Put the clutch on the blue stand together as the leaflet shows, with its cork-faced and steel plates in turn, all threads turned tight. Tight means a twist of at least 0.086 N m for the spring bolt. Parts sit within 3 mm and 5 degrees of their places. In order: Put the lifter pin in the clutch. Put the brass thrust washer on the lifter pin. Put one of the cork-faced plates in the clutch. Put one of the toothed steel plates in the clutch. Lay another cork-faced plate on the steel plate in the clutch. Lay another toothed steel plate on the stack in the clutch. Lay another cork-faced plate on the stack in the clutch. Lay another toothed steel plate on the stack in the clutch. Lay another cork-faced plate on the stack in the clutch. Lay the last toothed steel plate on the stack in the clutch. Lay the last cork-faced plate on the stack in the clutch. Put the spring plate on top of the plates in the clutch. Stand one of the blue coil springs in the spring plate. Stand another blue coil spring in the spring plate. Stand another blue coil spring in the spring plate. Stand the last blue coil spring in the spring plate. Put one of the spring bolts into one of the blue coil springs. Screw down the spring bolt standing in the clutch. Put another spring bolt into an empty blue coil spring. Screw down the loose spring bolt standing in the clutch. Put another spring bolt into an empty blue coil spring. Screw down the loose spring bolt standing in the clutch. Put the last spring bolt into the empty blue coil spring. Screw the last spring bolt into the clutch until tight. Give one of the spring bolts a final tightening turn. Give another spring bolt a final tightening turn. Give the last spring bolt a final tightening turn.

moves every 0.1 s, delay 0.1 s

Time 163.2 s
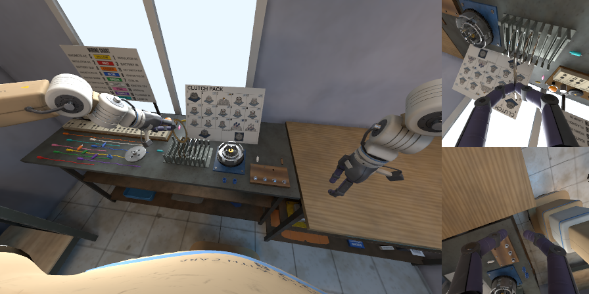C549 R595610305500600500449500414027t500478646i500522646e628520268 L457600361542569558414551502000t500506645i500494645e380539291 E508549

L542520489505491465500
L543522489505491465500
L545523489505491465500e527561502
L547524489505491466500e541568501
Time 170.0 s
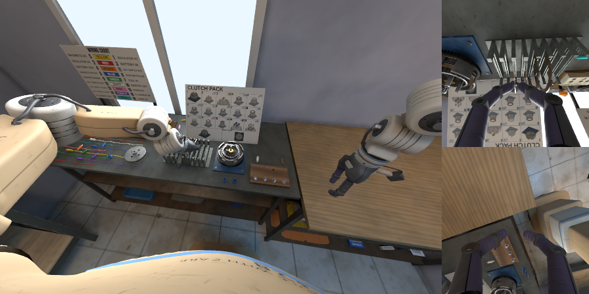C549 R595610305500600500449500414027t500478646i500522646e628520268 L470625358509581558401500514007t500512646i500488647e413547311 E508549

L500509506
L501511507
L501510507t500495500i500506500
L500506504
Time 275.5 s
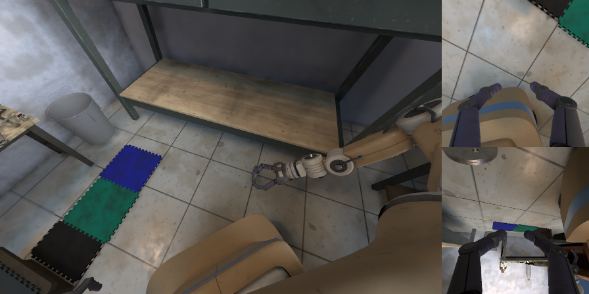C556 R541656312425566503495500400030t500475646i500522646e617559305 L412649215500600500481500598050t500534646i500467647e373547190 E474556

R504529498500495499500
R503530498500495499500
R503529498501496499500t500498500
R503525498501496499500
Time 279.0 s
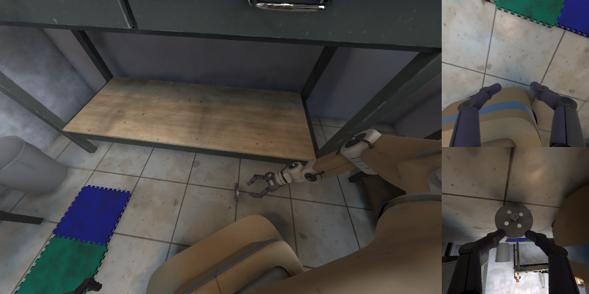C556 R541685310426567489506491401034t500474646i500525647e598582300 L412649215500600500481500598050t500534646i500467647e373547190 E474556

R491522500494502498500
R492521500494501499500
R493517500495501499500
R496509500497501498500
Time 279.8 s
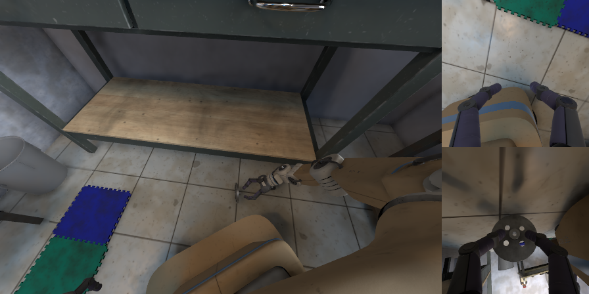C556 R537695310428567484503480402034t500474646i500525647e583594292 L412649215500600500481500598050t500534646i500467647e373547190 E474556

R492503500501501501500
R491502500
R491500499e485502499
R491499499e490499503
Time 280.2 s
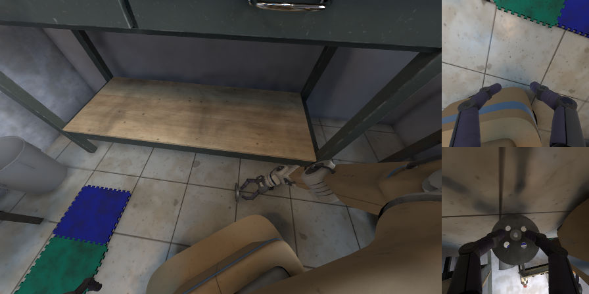C556 R533697310427567485503481402034t500474646i500525647e576597288 L412649215500600500481500598050t500534646i500467647e373548191 E474556

R492499498e494500502
R493499499e495501501
R492498500e494501500
Re495501500
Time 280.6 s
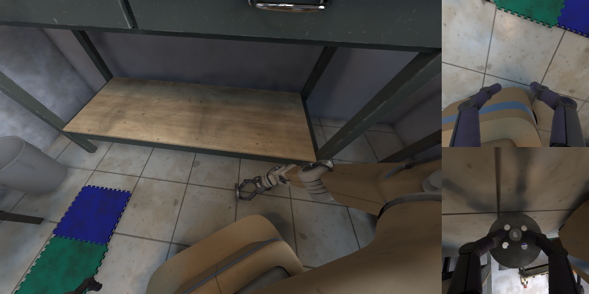C556 R530697310427567485503481402034t500474646i500525647e573597289 L412649215500600500481500598050t500534646i500467647e373548191 E474556

hold
hold
Rt500505500i500495500
hold
Rt500505500i500495500
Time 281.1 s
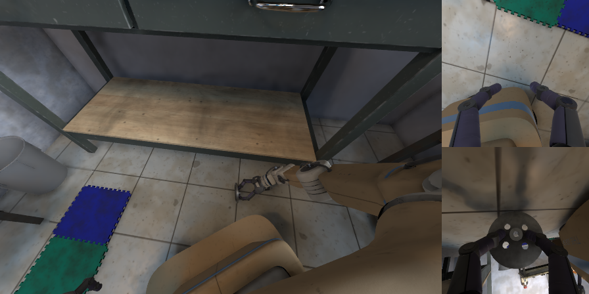C556 R530697310427567485503481402029t500477646i500523647e573597289 L412649215500600500481500598050t500534646i500467647e373548190 E474556

Rt500505500i500495500
Rt500505500i500495500
Rt500505500i500495500
Rt500503499i500495498
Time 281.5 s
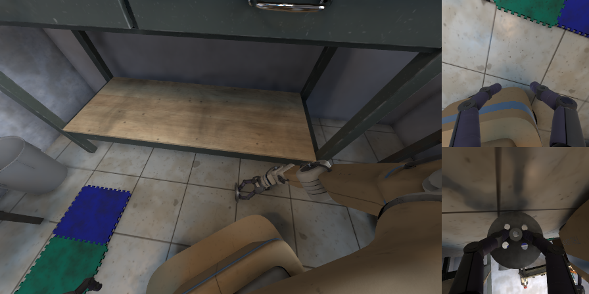C556 R530697310427567485503481402020t500482646i500519647e573597289 L412649215500600500481500598050t500534646i500467647e373548191 E474556

Rt500508496i500485494
Rt500514493i500476489
Rt500517492i500475488
hold
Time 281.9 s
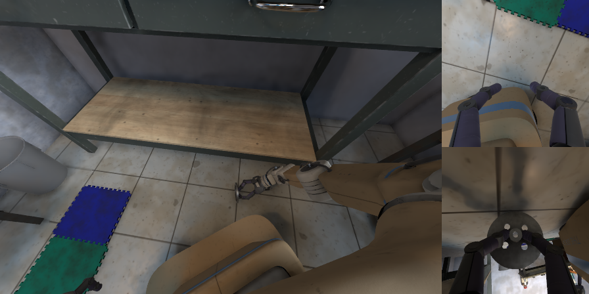C556 R530697310427567485503481402017t500483645i500517646e573597289 L412649215500600500481500598050t500534646i500467647e373548190 E474556

R499496500i500476489e512496507
R499493500e523492513
R500491499e523491512
R501491499e518492509
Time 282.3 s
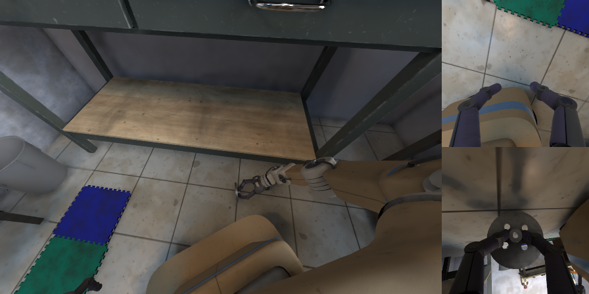C556 R529696310427567485503481402016t500484645i500516646e580594293 L412649215500600500481500598050t500534646i500467647e373547190 E474556

R501490499
R500489500
R500488499
R501488499
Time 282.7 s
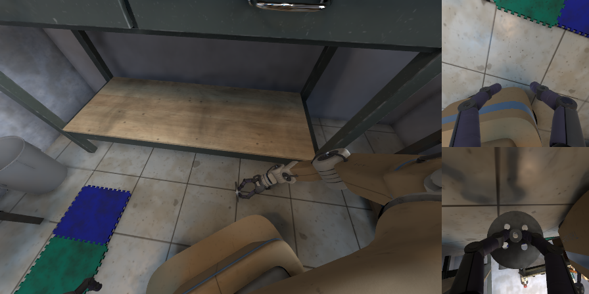C556 R529693310427567485502481402016t500484645i500516646e586591295 L412649215500600500481500598050t500534646i500467647e373547190 E474556

R501488500
R500489500
R500492500
hold
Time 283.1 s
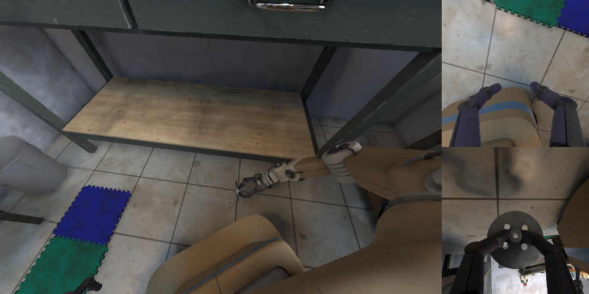C556 R529688310427567485503481402016t500484645i500516646e592587299 L412649215500600500481500598050t500534646i500467647e373547190 E474556

hold
hold
R500498499500500501500 B498502499
B490508499
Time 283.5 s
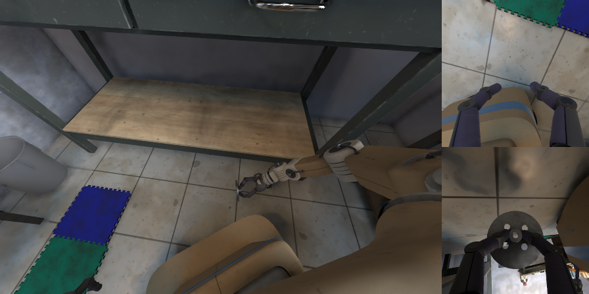C556 R529688310427567485503481402016t500484645i500516646e591587298 L412649215500600500481500598050t500534646i500467647e373547190 E474556

B479517500
B468525500
B459531499
B454535499
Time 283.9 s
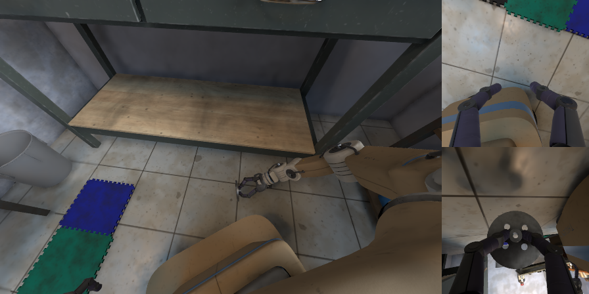C556 R529688309427566485503481402016t500484645i500516646e592587298 L412648215500600500481500598050t500534646i500467647e373547190 E474556

R500498500 B452537499
B453537499
B458533499
B465527499
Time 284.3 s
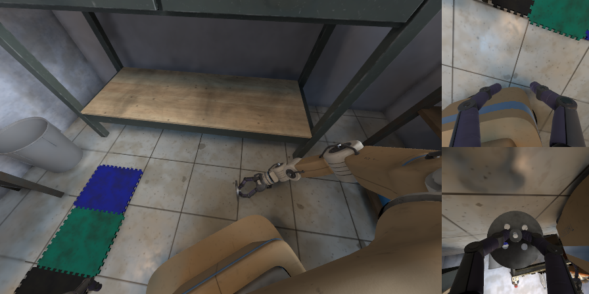C555 R529688310427566485503481402016t500484645i500516646e592587299 L412649215500600500481500598050t500534646i500467647e373548191 E474556

B474520500
B485512500
hold
hold
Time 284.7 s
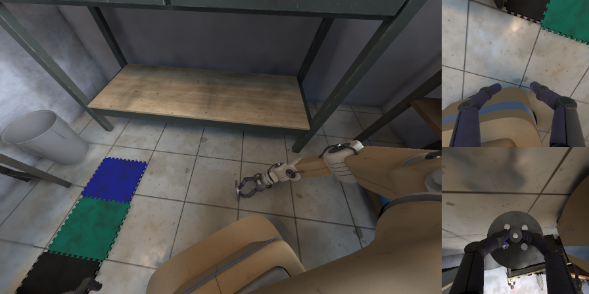C555 R529688310427566485503481402016t500484645i500516646e591587299 L412649215500600500481500598050t500534646i500467647e373548191 E474556

hold
hold
R503487501502498496500 L501492505
R506475502504495492500 L501486510
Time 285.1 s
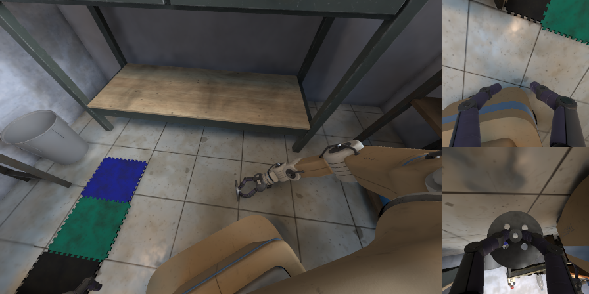C556 R530687310428568485503482402016t500484645i500516646e594585300 L413648216500600500481500598050t500534646i500467647e373547191 E474556

R509468503505493490500 L501483513
R510466502505492488500 L502483514
R510465502506492488500 L501483513
R510464502506492488500 L501483513
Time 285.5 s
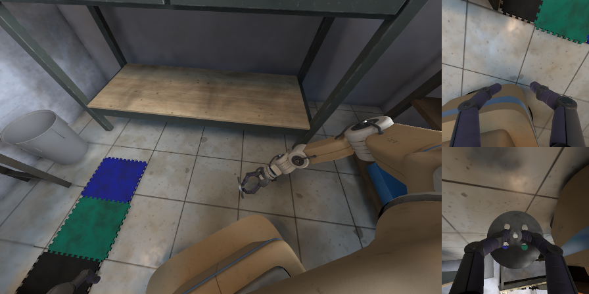C556 R534674311442580485511489401016t500484645i500516646e603569309 L413641222500600500481500598050t500534646i500467647e373545196 E474556

R510464502505492488500 L502483514
R510466502505492488500 L502483514
R510465503506492488500 L501482514
R509465502505492488500 L501483513
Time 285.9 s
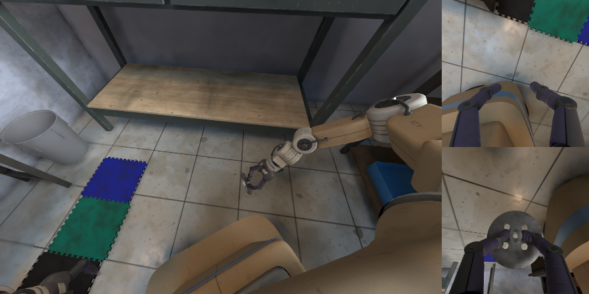C556 R539659312459590487521495402016t500484645i500516646e607557313 L413634228500600500481500598050t500534646i500467647e373541202 E474556

R509465502505492488500 L502484513
R509466502505492487500e491478513 L502486512
R509466502506492487500 L501491507
R509466502505492487500 L500496502
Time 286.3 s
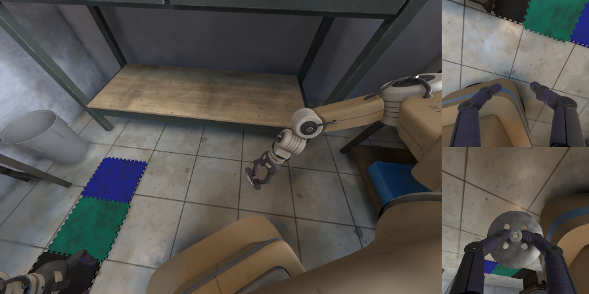C556 R543645313477597491531499405016t500484645i500516646e606548317 L414628232500600500481500598050t500534646i500467647e373538207 E474556

R509465502505492487500
R509466503506493488500
R508471502505494489500
R507475502504495490500e478482511
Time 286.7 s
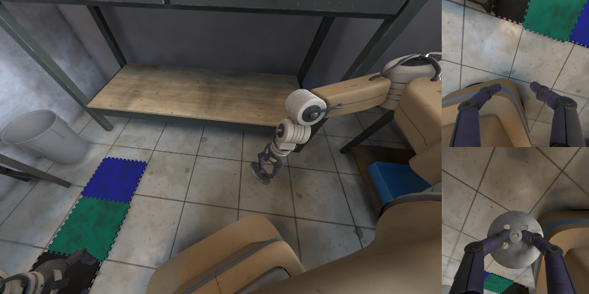C556 R548632314494600498541501409016t500484645i500516646e600540321 L414628232500600500481500598050t500534646i500467647e373538207 E474556

R504485501502497493500e483484509
Re491494504
hold
R500498500
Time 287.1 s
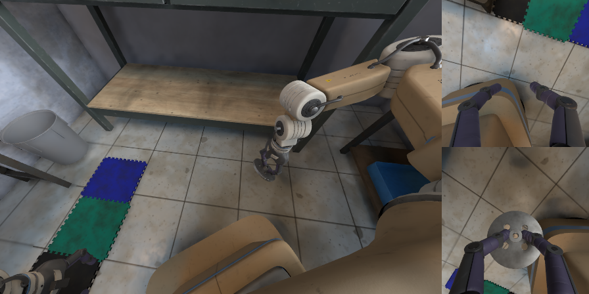C556 R549629315500600500544500410016t500484645i500516646e596537323 L414628232500600500481500598050t500534646i500467647e373538207 E474556

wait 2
R500498499
R500498498 L500499499
hold
L501498499
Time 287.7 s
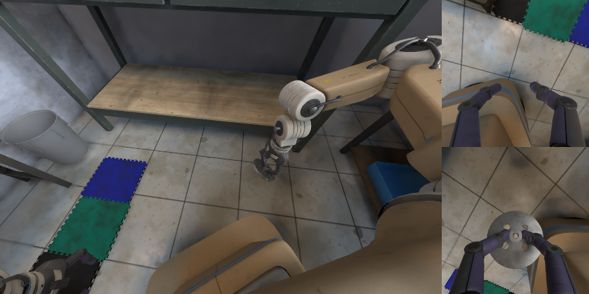C556 R549628315500600500544500410016t500484645i500516646e596537323 L414629232500600500481500598050t500534646i500467647e373538207 E474556

L501498499
hold
R500497500 L500498500
R500494500e501500499 L500494500e501498499
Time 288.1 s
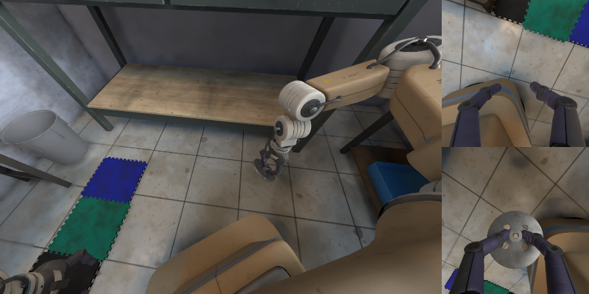C556 R549628314500600500544500410016t500484645i500516646e596536323 L414628232500600500481500598050t500534646i500467647e373538207 E474556

R500489500e502498497 L500490500e501496497
R500484500501500500500e502494496 L500485500501500500500e502493495
R500481500e501489495 L500482500e502489495
R500478500e502485495 L500478500e503486495
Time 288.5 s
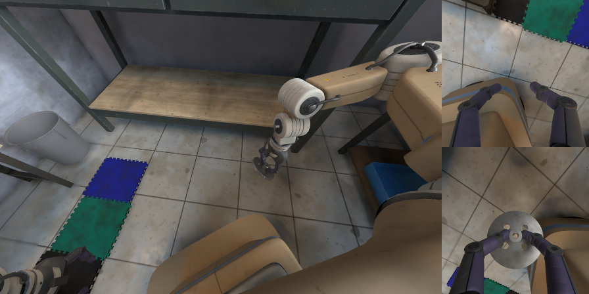C556 R548628317500600501543501410016t500484645i500516646e596539324 L413628234500600501481499598050t500534646i500467647e373540207 E474556

R499474500e502483495 L500474500e503483496
R500473499e502482495 L500473499e503482496
R500477499e501483495 L501477499e503483497
R500479500501500500500e501483495 L501479500e503483498
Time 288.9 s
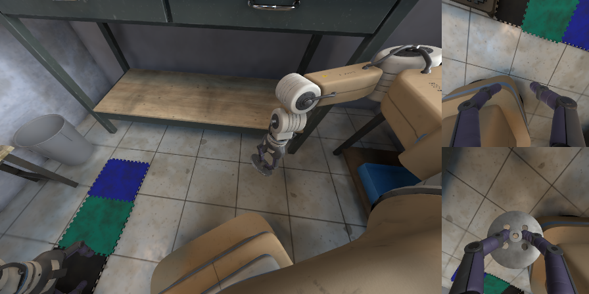C556 R546627320500600501543501410016t500484645i500516646e595541325 L411627238500600501481499598050t500534646i500467647e372541207 E474556

R500478500e501482495 L501479500e503482498
R500477499e501481495 L500478500e503482497
R500477499e500480496 L500477499e503481497
R500479499e500481496 L500479499e503482498
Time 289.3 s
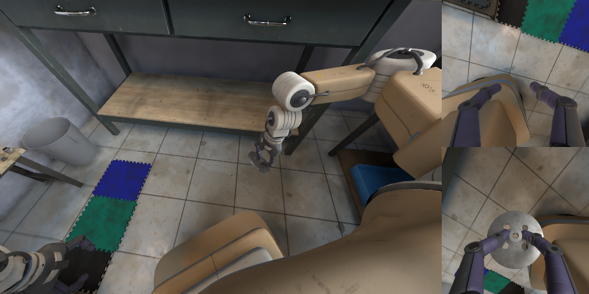C556 R544627323500600502544502410016t500484645i500516646e594542326 L410628241500600501481499598050t500534646i500467647e372543209 E474556

R500478500e501482496 L500478500e503482498
R500478500e501482496 L500478500e503482498
R501478499e500482496 L501479499e503483498
R501479499e500482496 L501480499e503483498
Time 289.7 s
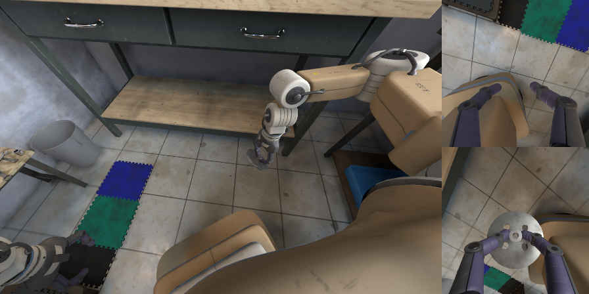C556 R543628326500600502544501410016t500484645i500516646e593543327 L408628244500600501481499598050t500534646i500467647e371544210 E474556

R500477499e500480496 L500478499e503481498
R500479499e500481496 L500479499e503482498
R500477500e500481496 L500477500e503481498
R500477499e500481496 L501477500e503480499
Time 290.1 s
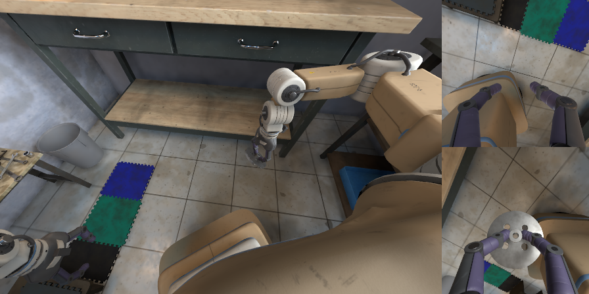C556 R542628329500600502544501410016t500484645i500516646e592544328 L407629247500600501481499598050t500534646i500467647e371545212 E474556

R500476499e500479496 L501477499e503480499
R501477499e500479497 L500477499e503481499
R500479499e500482497 L500479499e503483499
R500479499499500500500e499483497 L501480499e503483499
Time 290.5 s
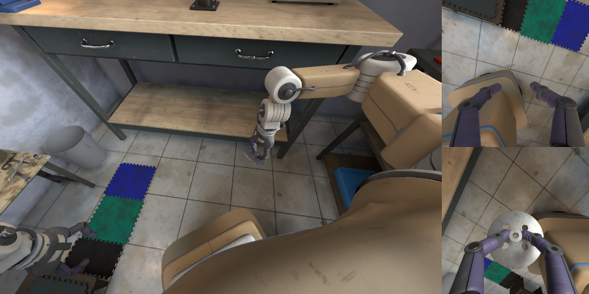C556 R541629331500600502544501410016t500484645i500516646e590545329 L406629249500600501481499598050t500534646i500467647e371546213 E474556

R500478499e499482497 L501479499e503482499
R501478499e499481497 L500478499e503481499
R501479499e499482497 L500478499e503480500
R500479499e499482497 L501479499e502481500
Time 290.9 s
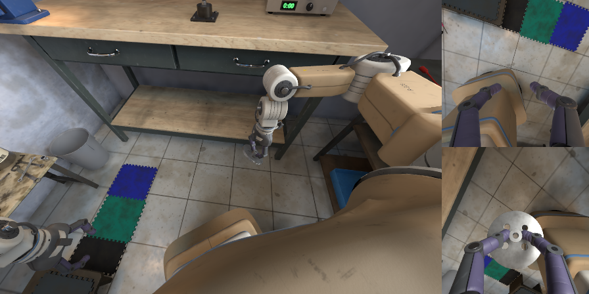C556 R540629333500600501544501410016t500484645i500516646e589547330 L405629251500600501481499598050t500534646i500467647e371548214 E474556

R500480499e499483497 L501481499e502482500
R500480499e499483497 L500481499e502482500
R500481499e499483497 L500482499e503482500
R501485499e498484497 L501485499500500500500e503484501
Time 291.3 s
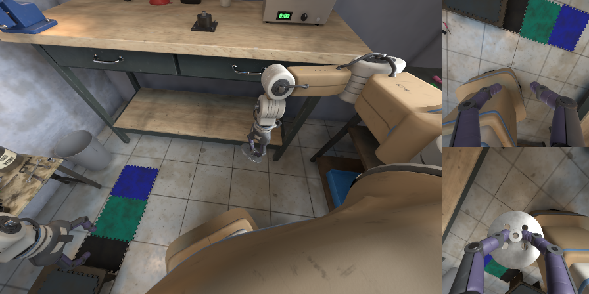C556 R539630335500600501544501410016t500484645i500516646e588547330 L404630253500600501481499598050t500534646i500467647e371547215 E474556

R501490499e498489498 L501490499e502490501
Re499495499 Le501496501
L500497500500500500500
R501497500500500500500
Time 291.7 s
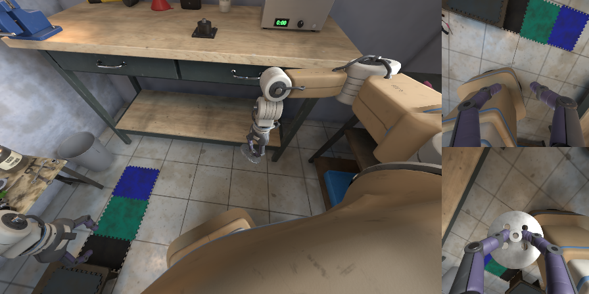C556 R538632336500600500544500410016t500484645i500516646e588548331 L403632254500600500481500598050t500534646i500467647e371548216 E474556

hold
hold
R500498499
R500497499 L500497499
R500493499e498495500 L500494499e501495501
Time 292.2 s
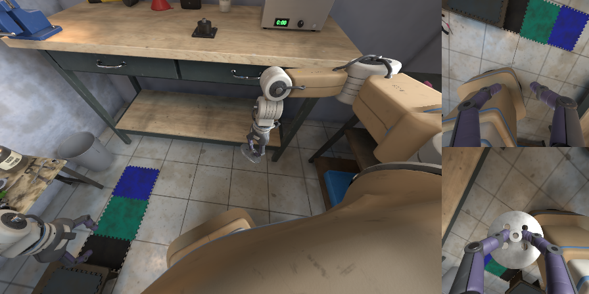C556 R538631336500600500544500410016t500484645i500516646e588548331 L403631254500600500481500598050t500534646i500467647e371548216 E474556

R500488500e499490499 L501489499e501490501
R500484500e499485499 L501484500e502486501
R500480499e499482498 L501481500e502483500
R500476499e499478498 L500477499e502479500
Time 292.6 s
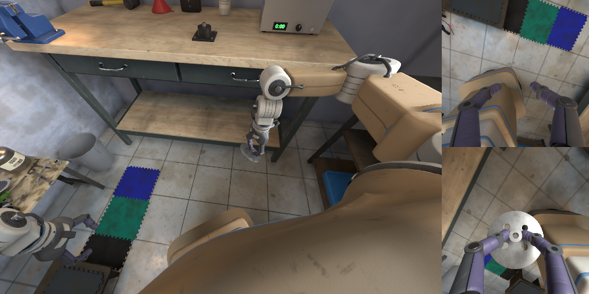C556 R538631337500600500544500410016t500484645i500516646e587548331 L403631255500600500481500598050t500534646i500467647e371548217 E474556

R500473499e499477498 L500473499e501476500
R500471499e499476499 L500471499e501476500
R500474499e499478499 L501474500e501478500
R500478499e499481499 L501479499e502481501
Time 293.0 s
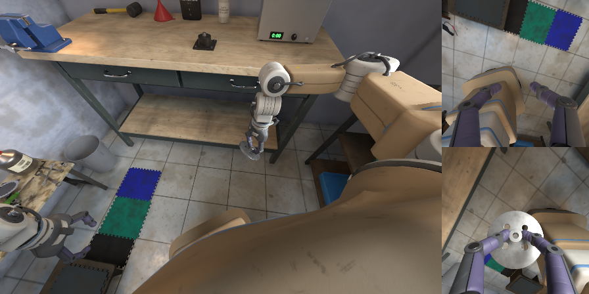C555 R537630339500600501544500410016t500484645i500516646e587547332 L402630256500600500481500598050t500534646i500467647e370547218 E474556

R500480500e499481498 L500481499e502482501
R501479500e499480498 L500479499e502480500
R501476499e499478498 L500476500e502478500
R500475499e499477499 L501475499e501477500
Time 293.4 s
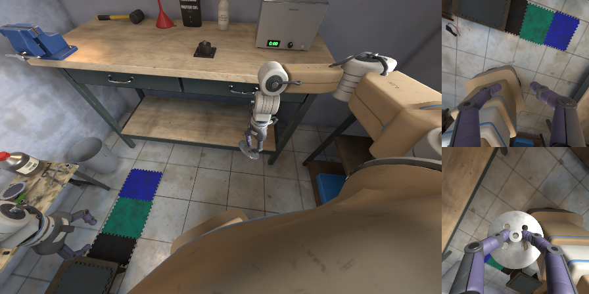C556 R537630340500600500544500410016t500484645i500516646e586548332 L401630258500600500481500598050t500534646i500467647e370548219 E474556

R500476499e499478499 L501477499e501478501
R501479499e499481499 L500480499e501481501
R500480499e499482499 L500481499e502483500
R500479499e498480499 L501479499e502481500
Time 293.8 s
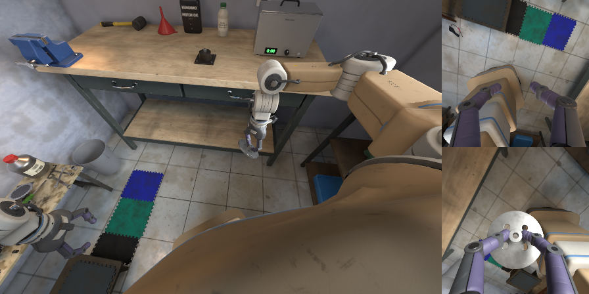C556 R536630341500600500544500410016t500484645i500516646e585547333 L401630259500600500481500598050t500534646i500467647e370548219 E474556

R500476499e499478499 L501476499e502478501
R501475499e499478499 L500475499e501477501
R501478499e499479499 L500478499e501480501
R501479499e499480499 L501480500e501481501
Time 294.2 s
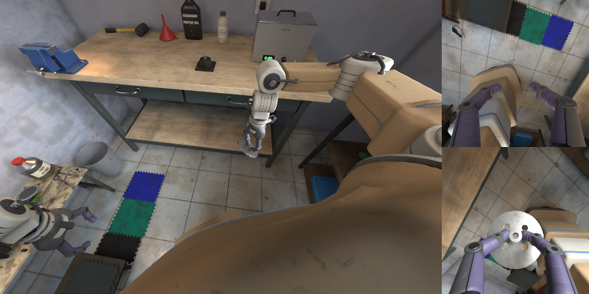C555 R535630342500600500544500410016t500484645i500516646e585547333 L400630260500600500481500598050t500534646i500467647e370547220 E474556

R500479499e498481499 L501479499e501481501
R500477499e498480499 L501477499e501479501
R501477499e499479499 L501478499e501479501
R501476499e499478500 L500477499e501479501
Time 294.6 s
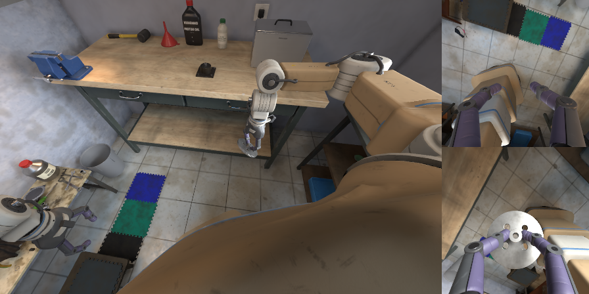C555 R535630343500600500544500410016t500484645i500516646e584548334 L400630260500600500481500598050t500534646i500467647e370548220 E474556

R501480499e498481500 L500480499e501481501
R500480499e498482500 L501480499e501482501
R500479499e498481500 L501480499e501482502
R500481499e498482500 L500481500e501482502
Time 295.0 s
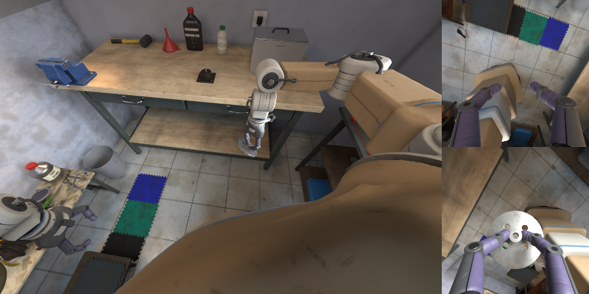C555 R535630343500600500544500410016t500484645i500516646e584547334 L400630261500600500481500598050t500534646i500467647e370548220 E474556

R501482499e498483499 L500482500e501483502
R501480499e498482499 L501481499e501482501
R501482499e498482499 L501482499e501482501
R500485499e498483500 L501485499e501484501
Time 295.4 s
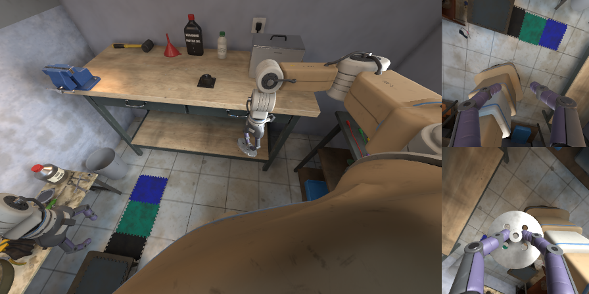C555 R535631343500600500544500410016t500484645i500516646e584548334 L400631261500600500481500598050t500534646i500467647e370548221 E474556

R500489499e498488500 L501490499e501489501
L500495498
hold
hold
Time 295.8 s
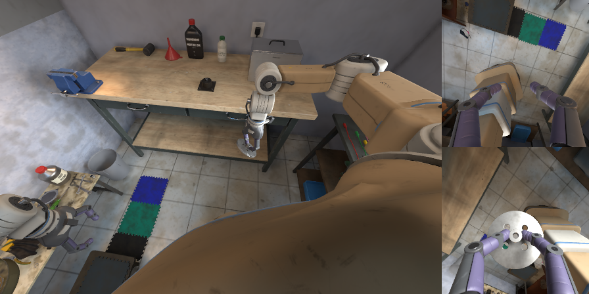C555 R535632344500600500544500410016t500484645i500516646e584549334 L400632261500600500481500598050t500534646i500467647e370549221 E474556

hold
hold
R499493500501493500500e497494502 L501490502500493500500
R497488501502486499500e495486504 L502481506500486500500
R496485501503482499500e493480505 L503474509500480500500
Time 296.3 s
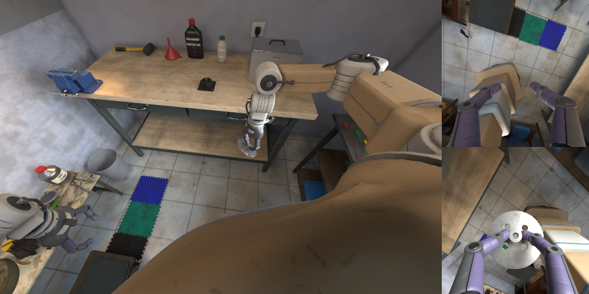C555 R534631344500600501550501413016t500484645i500516646e583546335 L400630262500600500474500597050t500534646i500467647e370546222 E474556

R495484501503480499500e492477505 L503471510500476500500
R496484502503479499500e490474505 L503469510499475500500
R496484502503480499500e490476504 L503469510499475500500
R496483502503479499500 L503468510500475500500
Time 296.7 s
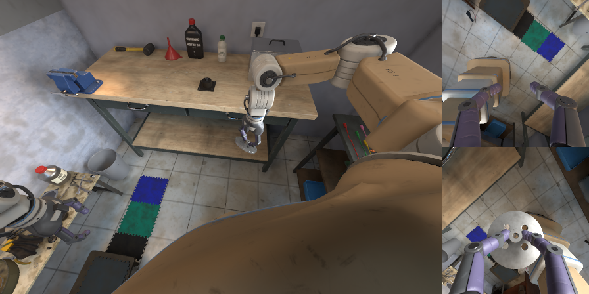C556 R532625345501600506573504432016t500484645i500516646e580536336 L401618266500600500443500582050t500534646i500467647e371534227 E474556

R496483501503479499500e490474501 L503470510500476500500e504469509
R496484501503479499500e491472501 L502476508499480500500e506472509
R496484502503480499500e494480500 L501482506499486500500e504481506
R495484502502480499500e495485499 L501489503500492500500e503490504
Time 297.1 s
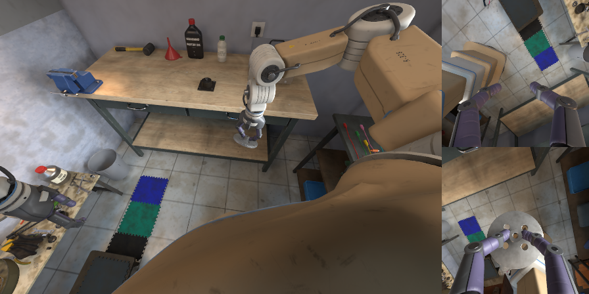C556 R530619346500599511591505458016t500484645i500516646e578526336 L401607271500600500420500560050t500534646i500467647e372523230 E474556

R495484502502480499500e495483499 L501496500e501496501
R496484502503479498500e495483498
R496484502503479499500
R496484501503479499500
